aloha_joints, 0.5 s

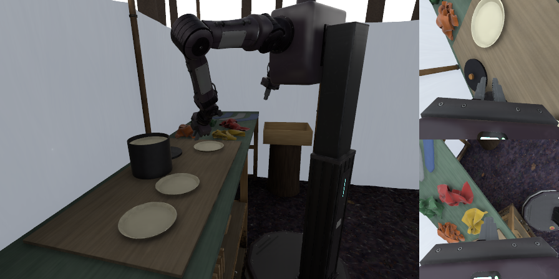R joints 115 74 -124 125 -65 -14 47, 438 -297 1065, 31 0 -95, -95 -1 -31, 0. L joints 43 88 -96 125 4 -31 -9, 406 302 951, 64 -11 -76, -75 11 -65, 14. Torso joints 869. Base. Camera -447 923 1266, 73 -61 -30, -65 -76 -4
[0.750, 1.543, -1.677, 2.187, 0.067, -0.537, -0.152, 0.13, 1.999, 1.286, -2.171, 2.185, -1.138, -0.247, 0.827, 0.00, 0.869, 0.000, 0.000, 0.000]

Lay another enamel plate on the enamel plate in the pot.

[0.720, 1.164, -1.783, 2.055, 0.312, -0.681, -0.362, 0.13, 2.005, 1.288, -2.168, 2.187, -1.146, -0.241, 0.830, 0.00, 0.866, 0.000, 0.000, 0.000]
